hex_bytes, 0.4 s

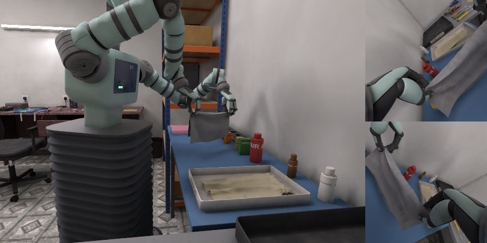R 45 119 772, 0 100 -1, 78 -1 -63, 0, tips 13 34 103, 17 46 105, 4 46 105. L 217 132 889, 0 100 0, -55 0 84, 0, tips 14 -38 102, 18 -49 104, 4 -50 104. Base. Camera 308, 0 19 98, 100 -1 0

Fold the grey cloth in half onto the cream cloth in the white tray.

8017F97F9800800800FFB8008008008008008008008008008007FD8027FF7EC801FE880080080080080080080080080092169B500
